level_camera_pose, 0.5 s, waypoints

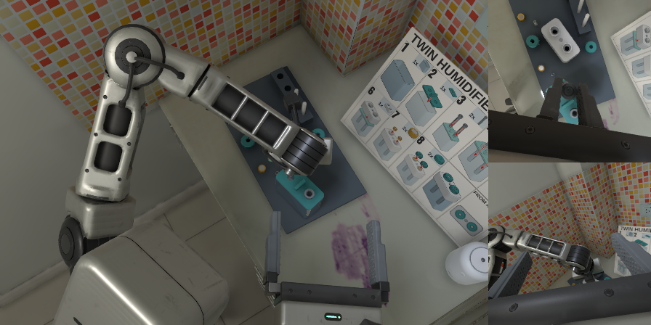R 67 564 119, 5 10 99, 98 17 -7, 110. L 60 883 349, 2 92 40, 100 1 -7, 21. Base. Camera 1108, -5 94 34, 100 5 0
R517641280505510599598517493110 L515721337502592540600501493021 B500500500

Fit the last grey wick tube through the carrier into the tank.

L515721333501592539600501495015
